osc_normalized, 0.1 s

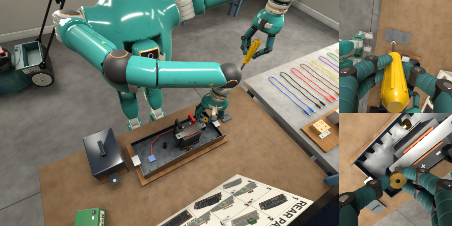R 480 104 181, -1 -2 -100, -62 -78 2, 14, tips 0 -15 145, 12 17 146, -12 16 147. L 391 318 364, 0 0 -100, 99 16 0, 13, tips 0 16 145, 12 -12 145, -12 -16 145. Base. Camera 706 -221 742, -47 30 -83, 47 88 6

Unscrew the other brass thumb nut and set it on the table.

[-0.087, -0.052, 0.069, 0.001, 0.001, -0.264, 1.00, 0.000, 0.000, 0.000, 0.000, 0.000, 0.000, 0.000, 0.000, 0.000, 0.000, 0.000, 0.000, 0.000, 0.000, 0.000, 1.00, 0.000, 0.000, 0.000, 0.000, 0.000, 0.000, 0.000, 0.000, 0.000, 0.000, 0.000, 0.000]
